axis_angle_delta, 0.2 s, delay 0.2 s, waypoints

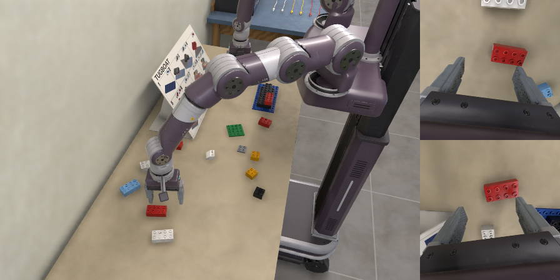R 409 -303 61, -1 0 -100, -97 -25 1, 86. L 472 488 57, -1 -1 -100, 97 23 -1, 85. Base. Camera 185 1061 954, 18 -68 -71, -96 -27 2

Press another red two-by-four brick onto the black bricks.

right position: 0.0 0.1 0.0; rotation: 0.32 -0.95 0.02 0.1
left position: 0.0 0.1 -0.1; rotation: -0.36 -0.93 0.03 0.1
base: 3.0 1.3 0.1
